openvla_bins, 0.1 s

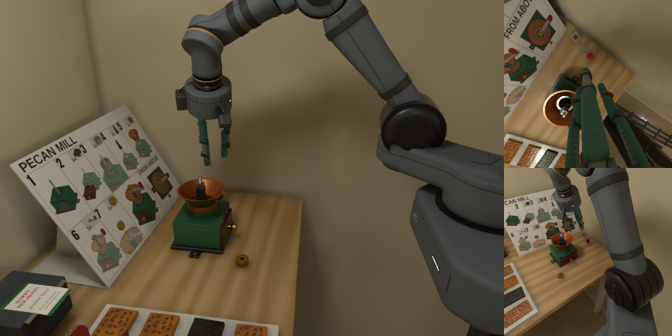R -99 -38 933, -3 72 70, 35 -64 68, 44. Camera 544, 0 -91 -42

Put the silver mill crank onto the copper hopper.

128 131 143 122 149 146 87
